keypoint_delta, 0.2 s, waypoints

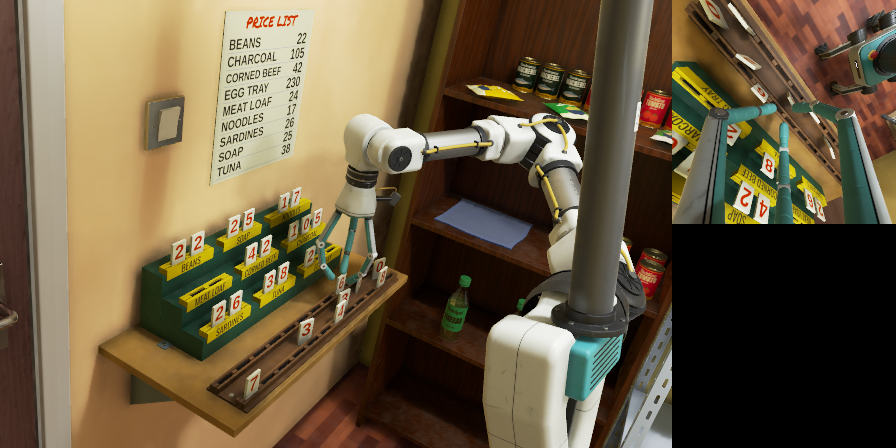R 120 625 1087, 0 100 -1, -16 -1 -99, 28, tips 0 -20 200, 18 10 199, -18 10 200. Base. Camera 711, 7 43 90, 99 -17 0

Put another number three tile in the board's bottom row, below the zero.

R508515490501501505498500497t500500500i500500500m500500500 B500500500
